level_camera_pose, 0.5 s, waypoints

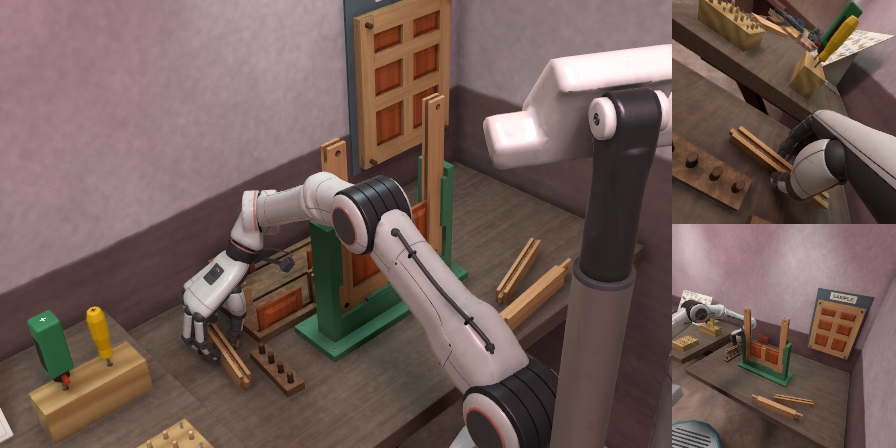R -289 1105 1246, 0 100 0, -82 0 -57, 17, tips 23 47 178, 31 87 177, 5 85 176, -14 57 94, -30 55 85. Base. Camera 1133, -3 55 83, 100 5 0
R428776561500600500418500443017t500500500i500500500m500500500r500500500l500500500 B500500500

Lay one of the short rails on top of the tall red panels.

R430757563507600500412506453003t503533488i499483494m501486492l500501499
